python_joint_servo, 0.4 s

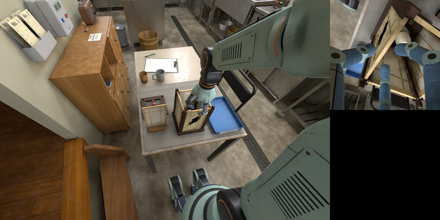R joints 8 -3 121 2 52 -5, 340 -47 243, -1 0 -100, 100 -7 -1, 34, tips 0 -25 146, 21 13 147, -22 13 147. Torso joints 167. Base. Camera 50 191 707, 56 -15 -81, -26 -97 0
arm.servo_j([0.135, -0.057, 2.107, 0.029, 0.907, -0.079])
arm.gripper.move(0.034)
arm.move_thumb(0.000, -0.025, 0.146)
arm.move_index(0.021, 0.013, 0.147)
arm.move_middle(-0.022, 0.013, 0.147)
torso.move(0.167)
base.move(0.000, 0.000, 0.000)

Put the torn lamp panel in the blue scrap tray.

arm.servo_j([0.135, -0.051, 2.118, 0.029, 0.887, -0.079])
arm.move_thumb(0.000, -0.024, 0.146)
